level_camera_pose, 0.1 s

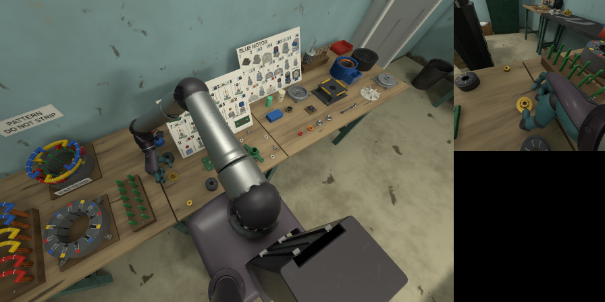R -260 794 334, 51 86 -9, -18 0 -98, 31, tips 16 15 107, 16 79 108, 6 43 75, -10 40 66, -21 39 59. Base. Head -31 60. Camera 833, 0 87 50, 100 0 0
R435698333551586491482500402031t500500500i500500500m500500500r500500500l500500500 B500500500 E500500

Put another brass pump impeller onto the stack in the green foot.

R435701333551586492484500401031
